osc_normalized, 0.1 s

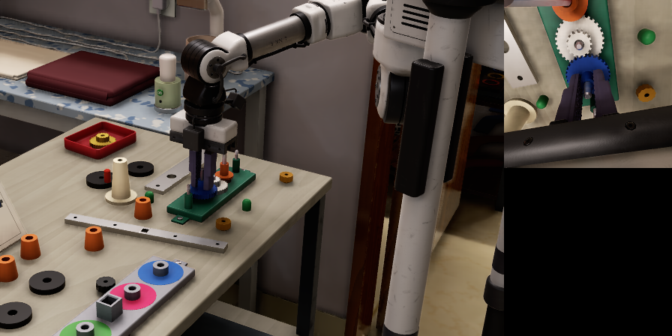R 597 92 48, 1 1 -100, -96 -30 -1, 15. Base. Camera -396 1015 716, 62 -66 -43, -71 -70 4

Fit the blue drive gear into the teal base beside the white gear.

[0.000, 0.000, 0.000, 0.000, 0.000, 0.000, 0.49, 0.000, 0.000, 0.000]
